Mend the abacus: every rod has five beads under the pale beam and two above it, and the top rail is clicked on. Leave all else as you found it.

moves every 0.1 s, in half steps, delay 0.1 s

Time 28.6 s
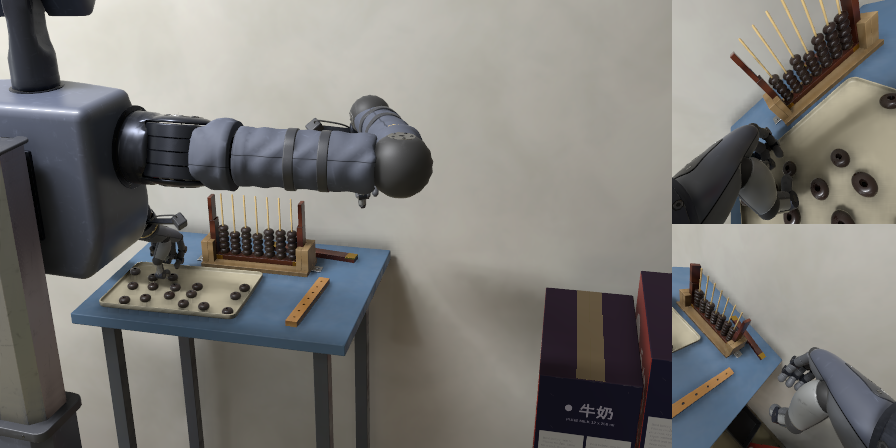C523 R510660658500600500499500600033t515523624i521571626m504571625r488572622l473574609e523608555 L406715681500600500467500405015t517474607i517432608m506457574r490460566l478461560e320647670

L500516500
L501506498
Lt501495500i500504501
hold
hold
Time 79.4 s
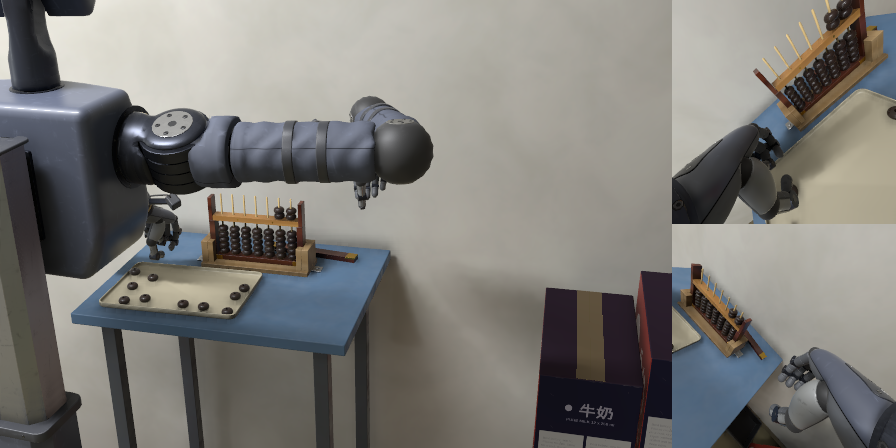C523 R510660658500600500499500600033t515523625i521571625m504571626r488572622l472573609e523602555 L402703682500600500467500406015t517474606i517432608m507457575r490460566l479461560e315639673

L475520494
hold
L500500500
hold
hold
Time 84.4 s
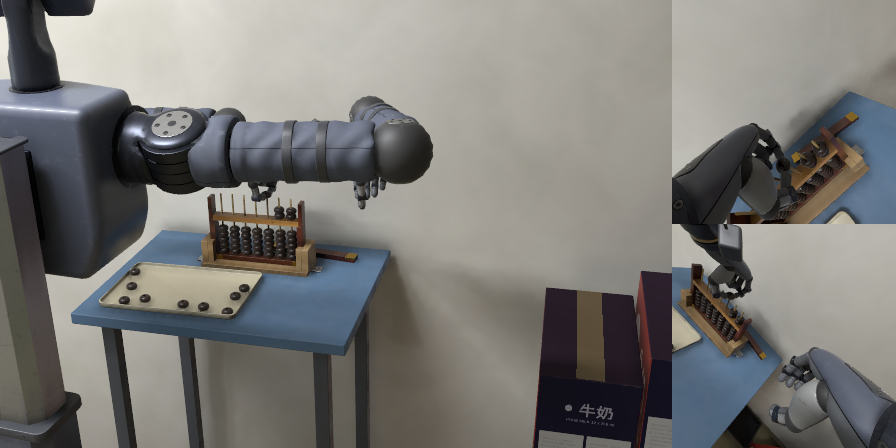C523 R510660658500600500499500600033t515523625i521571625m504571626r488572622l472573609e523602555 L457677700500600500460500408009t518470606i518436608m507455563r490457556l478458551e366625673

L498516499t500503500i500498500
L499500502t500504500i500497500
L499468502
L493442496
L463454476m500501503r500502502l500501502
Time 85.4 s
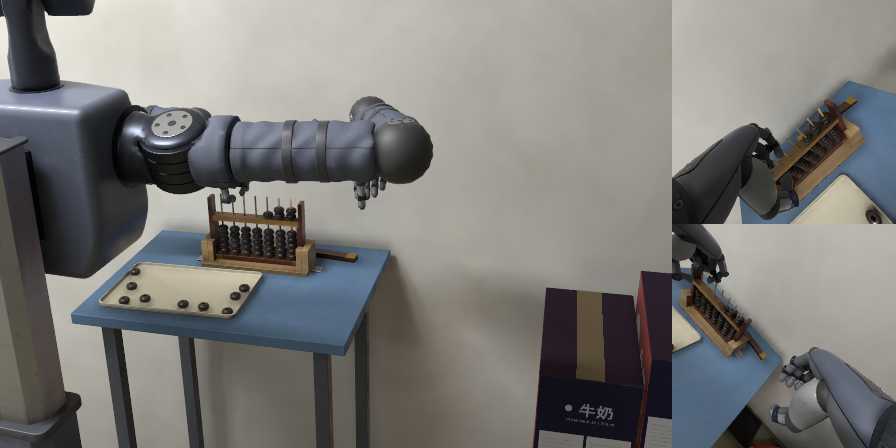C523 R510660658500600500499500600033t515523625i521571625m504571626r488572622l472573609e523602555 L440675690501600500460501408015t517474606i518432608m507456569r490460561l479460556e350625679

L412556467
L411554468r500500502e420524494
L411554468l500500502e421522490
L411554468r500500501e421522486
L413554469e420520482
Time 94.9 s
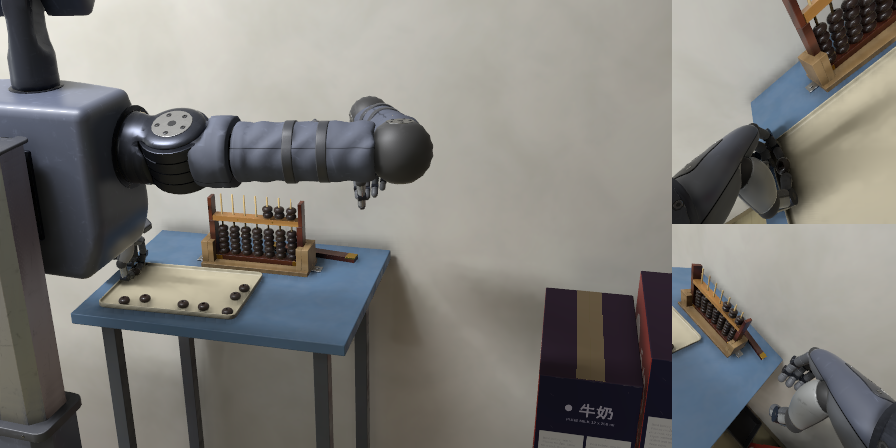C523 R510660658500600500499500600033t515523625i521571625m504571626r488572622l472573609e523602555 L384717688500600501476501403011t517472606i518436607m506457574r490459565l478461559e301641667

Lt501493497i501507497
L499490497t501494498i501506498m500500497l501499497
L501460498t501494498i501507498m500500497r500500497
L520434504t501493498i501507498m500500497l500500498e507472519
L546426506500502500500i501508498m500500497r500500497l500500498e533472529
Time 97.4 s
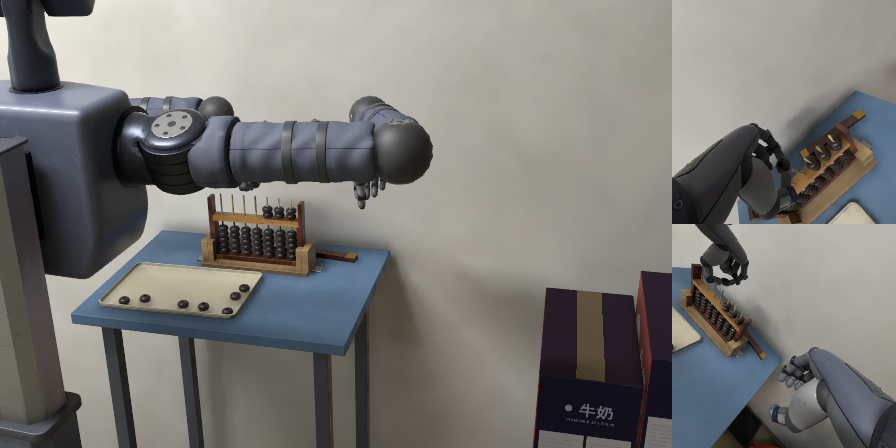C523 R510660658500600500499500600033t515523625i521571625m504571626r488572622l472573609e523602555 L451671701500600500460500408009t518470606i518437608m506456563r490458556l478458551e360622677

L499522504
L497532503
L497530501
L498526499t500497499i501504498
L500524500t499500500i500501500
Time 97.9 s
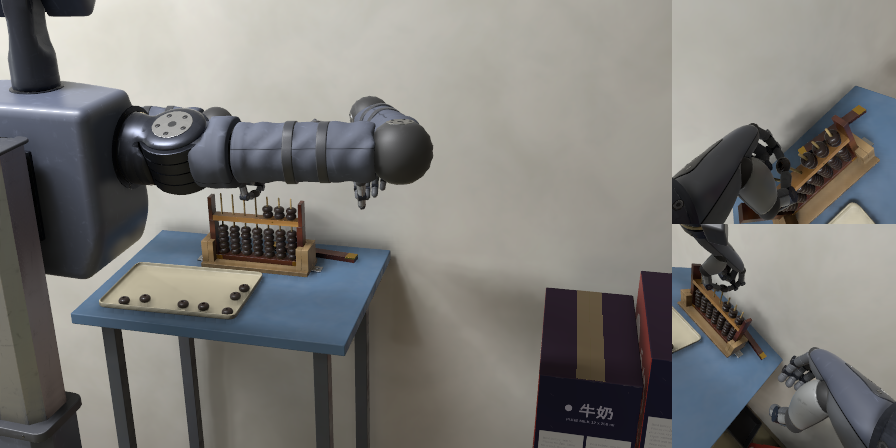C523 R510660658500600500499500600033t515523625i521571625m504571626r488572622l472573609e523602555 L451677702500600500460500408009t518470606i518437607m506456563r490458556l478458551e359625676

L500520500t500502500i500499500
L500510500t500503500i500498500
L497488501t500504500i500497500
L497456501
L492446485500508500500t500502500e486470512
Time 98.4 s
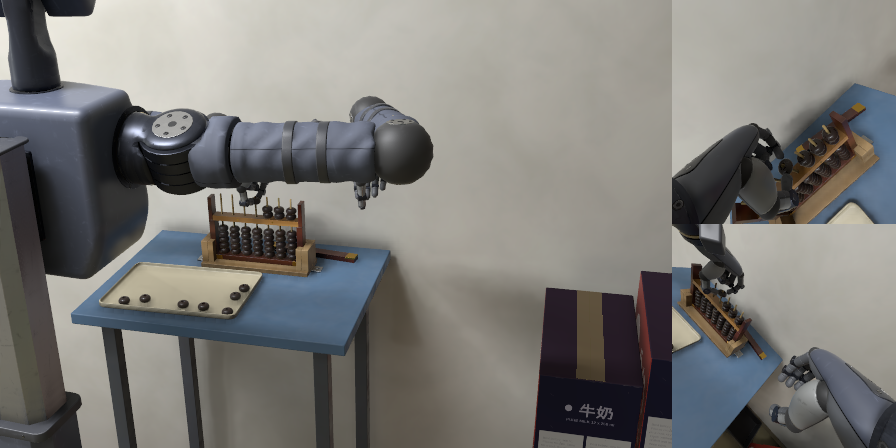C523 R510660658500600500499500600033t515523625i521571625m504571626r488572622l472573609e523602555 L451678702500600500461500408014t517474607i518434608m506456563r490458556l478458551e359627676

L481464454500518500500t500500499i500499500m500501505r500501504l500501501e466480515
L466494435499526502500t500499500m500502507l501502505e450498514
L459518431499532502500m500502507r501503505l500502504e445514510
L457538435498534499500m500500506r500501505l501502506e441522507
L458548439498536499500m500499504r500500505
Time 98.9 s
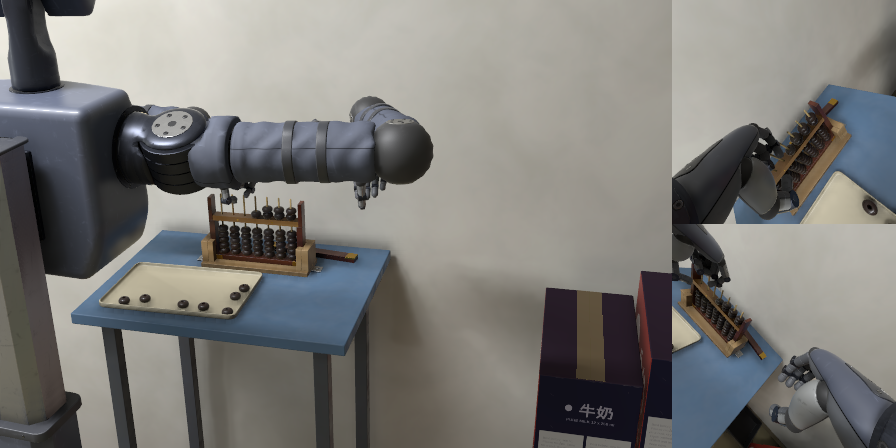C523 R510660658500600500499500600033t515523625i521571625m504571626r488572622l472573609e523602555 L444675688500600501442500419014t517474607i518432608m506458570r490460561l478460555e350624679

L458552439500536500500m500499503l501500504
L458554439500534500500r500500502l500500502
L458554439497534501500m500500501
L459552441497534501500e456518495
L459552443500534500500e456516493
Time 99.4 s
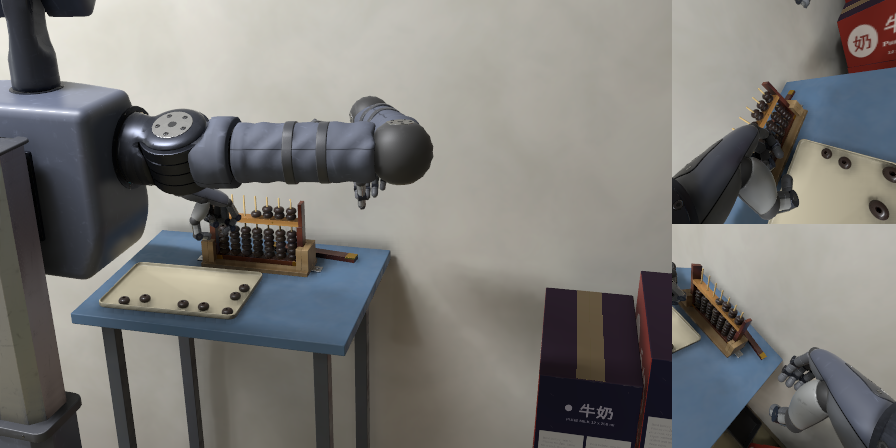C523 R510660658500600500499500600033t515523625i521571625m504571626r488572622l472573609e523602555 L432689671500600500419500442015t517474607i518432608m506457574r490460566l478461559e335631678

L458554441500534500500e459518491
L458554441500534500500e461518490
L459552441500534500500
L462546446498532499500
L468540455498526499500
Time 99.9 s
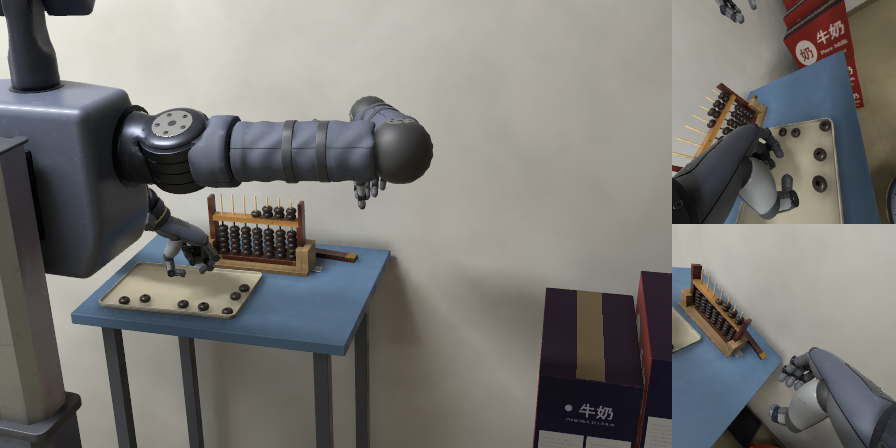C523 R510660658500600500499500600033t515523625i521571625m504571626r488572622l472573609e523602555 L421703656500600500405500470015t517474607i518432608m506457574r490460566l478461559e325636676

L480526471500518500500
L491512487
hold
hold
hold
hold
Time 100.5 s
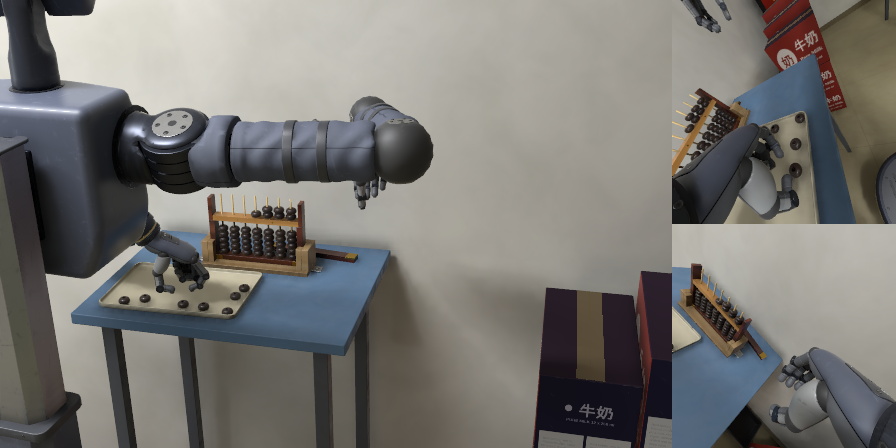C523 R510660658500600500499500600033t515523625i521571625m504571626r488572622l472573609e523602555 L418708650500600500402500481015t517474607i518432608m506457574r490460566l478461559e321638675

L502526501
L504550501
L503548499
L501530498e506512495
L500514500e504504499
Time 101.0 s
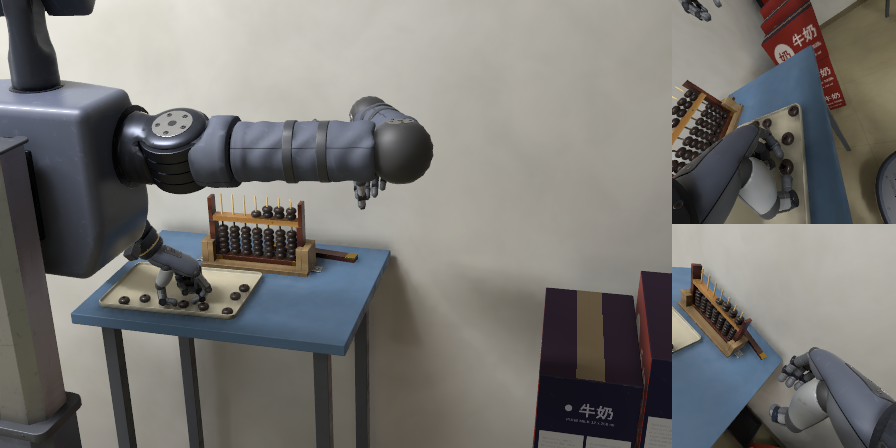C523 R510660658500600500499500600033t515523625i521571625m504571626r488572622l472573609e523602555 L418716650500600500402500480015t517474607i518432608m506457574r490460566l478461559e322643673

hold
L498506499i499499501
Lt500496500i500503501
Lt500495500i500504501
hold
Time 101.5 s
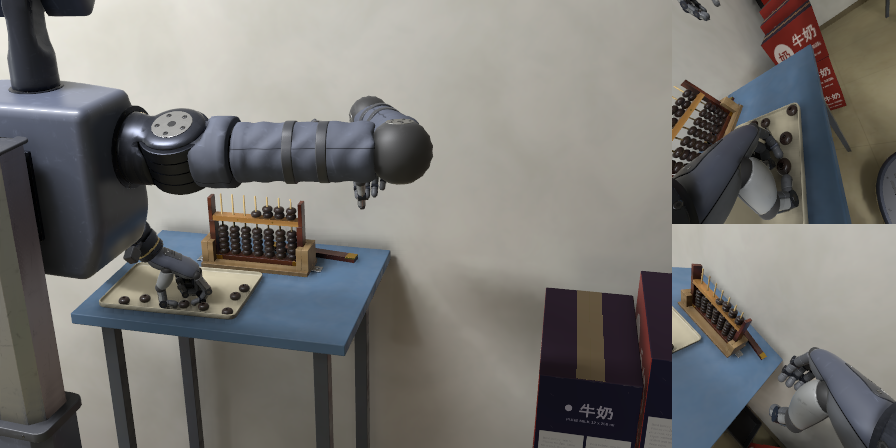C523 R510660658500600500499500600033t515523625i521571625m504571626r488572622l472573609e523602555 L418717650500600500402500481013t517473606i517434607m506457574r490460566l478461559e322643673

Lt500497500i500505500
Lt500500499i500502499
L496506501t501497498i501505498m500500497r500500498l501499498
L496500501t501494497i501507497r500500497
L499474504i501506498m500500497l501499497
L503446509500498500500t500493498i501507498m500500497r500500497
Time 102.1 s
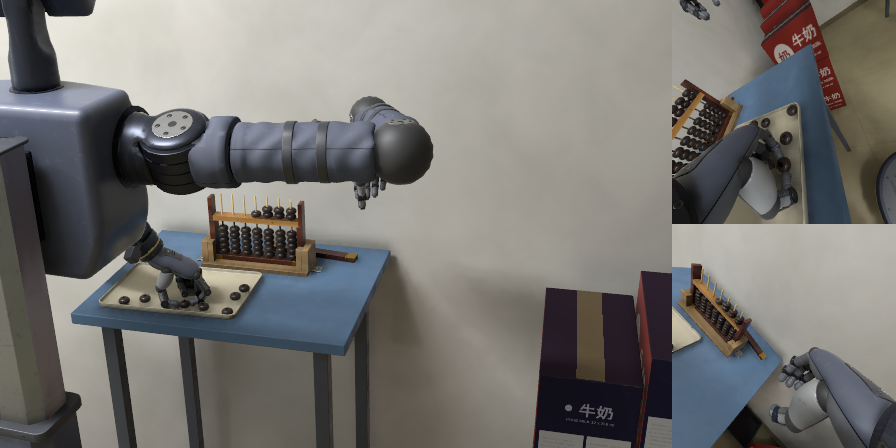C523 R510660658500600500499500600033t515523625i521571625m504571626r488572622l472573609e523602555 L418716650500600500402500481009t518470606i518437607m506457571r490460564l479460557e322643673

L517432526500490500500t500493498m500500497r500500497l500500498
L531434543500480500500m500500497l500500498e523462520
L538440554500472500500m500500497r500500497l500500498e531470516
L541446559499468502500e532482510
L541448557499466502500m500500497r500499497l500499498e537484509
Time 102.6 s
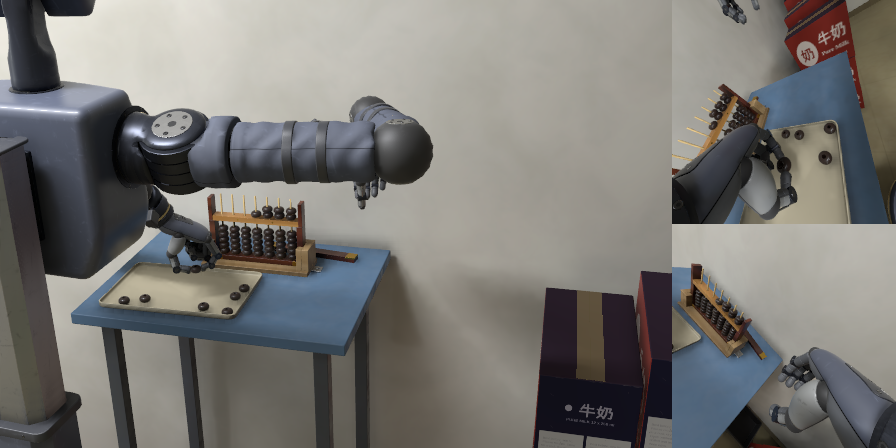C523 R510660658500600500499500600033t515523625i521571625m504571626r488572622l472573609e523602555 L425700660500600500406500465008t517470606i518437607m506457567r490460560l479460554e326635677

L539448556500464500500e539480510
L537448555501464498500e539480508
L539446556500466500500m500499498r500499498l500499498
L539448556502466501500
L539448558502464501500
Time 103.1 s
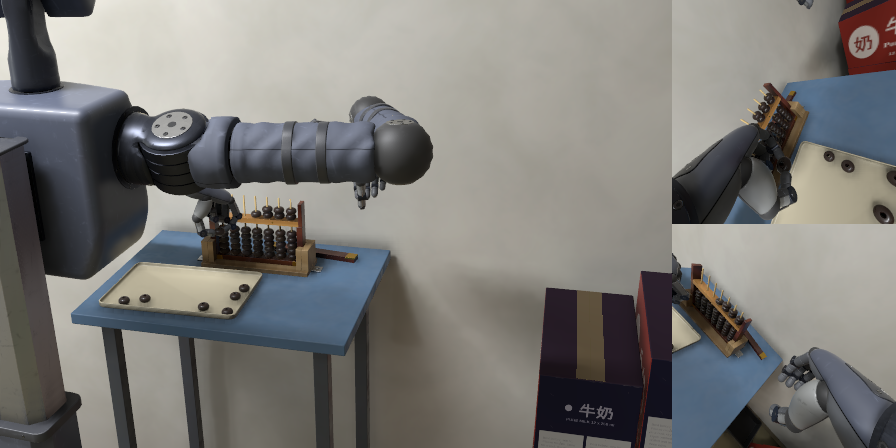C523 R510660658500600500499500600033t515523625i521571625m504571626r488572622l472573609e523603555 L437684677500600500425500434009t517470606i518437608m506456563r490459557l478458551e339629679

L539450558500464500500m500499499r499498499
L539450558500466500500
L539458562502466501500e556472496
L541468565502466501500e559472493
L536482559500470500500
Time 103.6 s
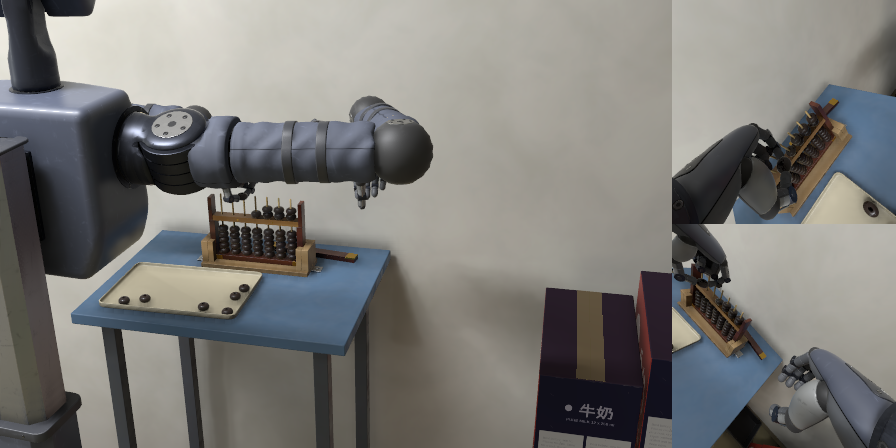C523 R510660658500600500499500600033t515523625i521571625m504571626r488572622l472573609e523602555 L446673692500600500448499415009t517470606i518437608m506455562r490457556l478458551e351624679

L527492548500476500500
L514496529
L503498509503496499500
hold
hold
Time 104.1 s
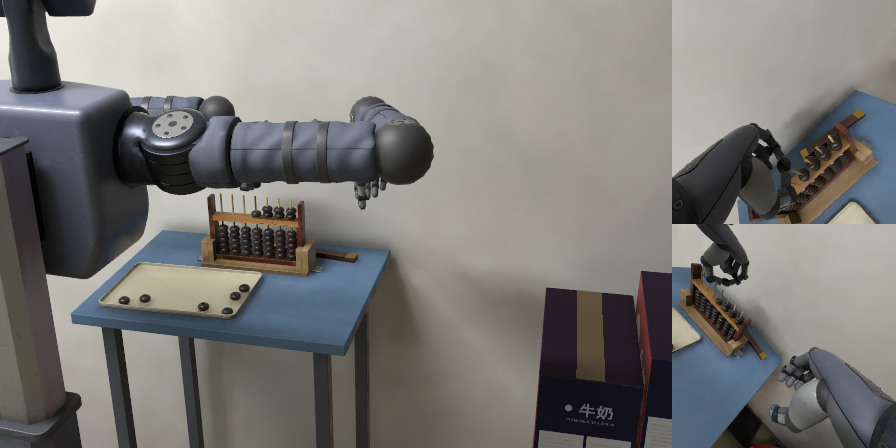C523 R510660658500600500499500600033t515523625i521571625m504571626r488572622l472573609e523602555 L451671701500600500461500408009t517470606i518437608m506455562r489457556l478458551e360621677

L497516503
L494530505
L495532503
L497528501t501495498i501506497
L500526500t500498499i500502499
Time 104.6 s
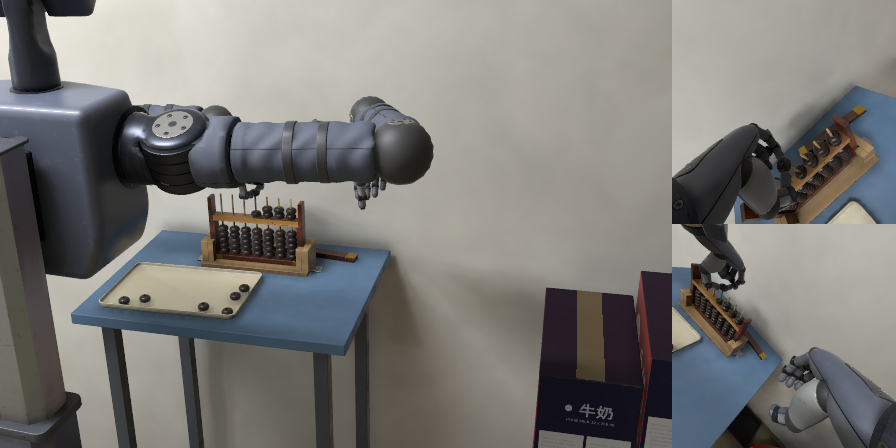C523 R510660658500600500499500600033t515523625i521571625m504571626r488572622l472573609e523602555 L450677702500600500460500408009t518470606i518437607m506455562r489457556l478458551e359625676

L500524500t500501500i500499500
L500514500t500502500i500498500
L499500502t499504500i499497500
L498470499
L497446495500502500500i500498500e497468510
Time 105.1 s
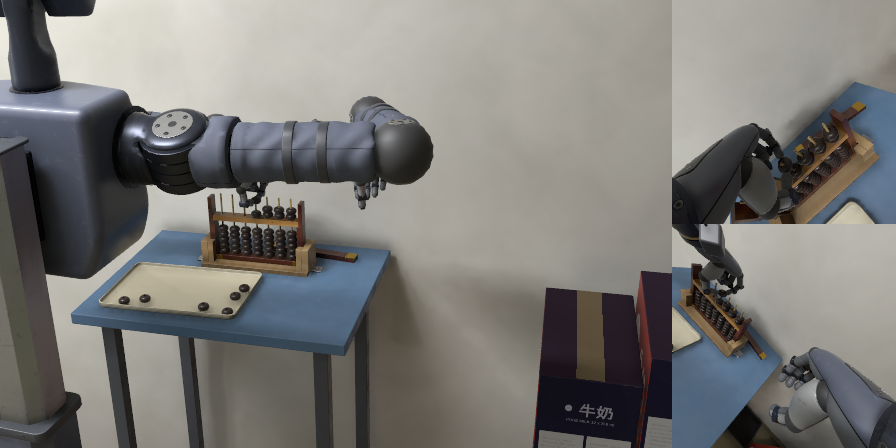C523 R510660658500600500499500600033t515523625i521571625m504571626r488572622l472573609e523602555 L450678702500600500460500408015t517473606i517433608m506455562r489457556l478458551e359626676

L492452472500514500500i500499500m500501503r500501502l500501501
L483476447500526500500m500501506r501503503l501503503
L478504437500532500500m500500507r500501505l500501504
L476522436500534500500m500500506r500501503l501501503
L475536440498534499500m500500505r500499505l500499504e461516505
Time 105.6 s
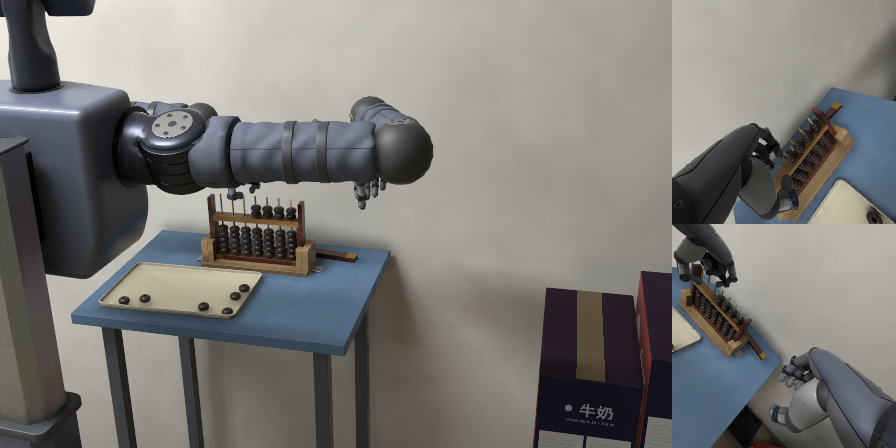C523 R510660658500600500499500600033t515523625i521571625m504571626r488572622l472573609e523602555 L447673690500600500444500417015t517474606i517432608m506456569r490459560l478460554e353623678

L476542442498534499500m500501504r500501505l501501505
L478546443500536500500m500501503r500501505
L477546445500536500500
L475546446500536500500
L475546446498534499500
